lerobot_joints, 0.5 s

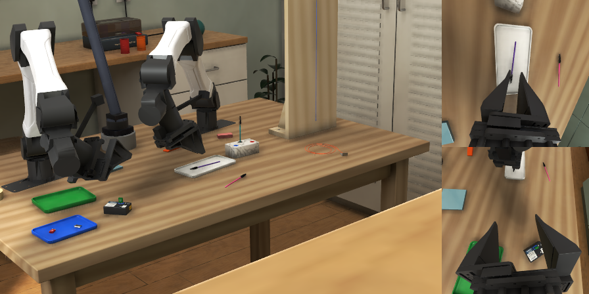R joints -22 15 113 73 43 44, 325 -251 107, 4 77 -64, 96 15 24, 75. L joints 59 43 67 80 108 -39, 324 18 55, 18 30 -94, 98 -17 13, 20. Camera 1666 -1232 642, -68 67 -30, 71 70 -3
{"right_j1.pos": -21.9, "right_j2.pos": 15.3, "right_j3.pos": 113.5, "right_j4.pos": 72.6, "right_j5.pos": 43.4, "right_j6.pos": 43.9, "right_grip.pos": 100, "left_j1.pos": 58.6, "left_j2.pos": 42.8, "left_j3.pos": 66.8, "left_j4.pos": 80.1, "left_j5.pos": 107.9, "left_j6.pos": -38.7, "left_grip.pos": 26}

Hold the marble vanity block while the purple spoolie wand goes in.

{"right_j1.pos": -21.9, "right_j2.pos": 15.3, "right_j3.pos": 113.5, "right_j4.pos": 72.6, "right_j5.pos": 43.4, "right_j6.pos": 43.9, "right_grip.pos": 100, "left_j1.pos": 58.6, "left_j2.pos": 43.7, "left_j3.pos": 66.3, "left_j4.pos": 80.5, "left_j5.pos": 107.8, "left_j6.pos": -39.3, "left_grip.pos": 22}
